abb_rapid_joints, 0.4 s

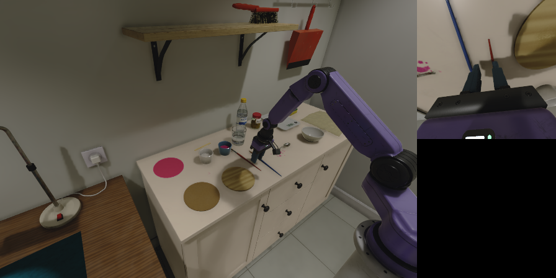R joints 45 -41 54 97 2 20 -7, 538 -119 37, 17 0 -99, -2 100 0, 28. Camera 54 490 646, 69 -47 -55, -56 -83 0
MoveAbsJ [44.7,-41.1,53.8,96.7,2.0,19.6,-6.8], vmax, fine, tool0;
g_MoveTo 28.0;

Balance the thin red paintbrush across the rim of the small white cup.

MoveAbsJ [39.4,-37.1,60.2,81.2,1.3,28.7,-6.0], vmax, fine, tool0;
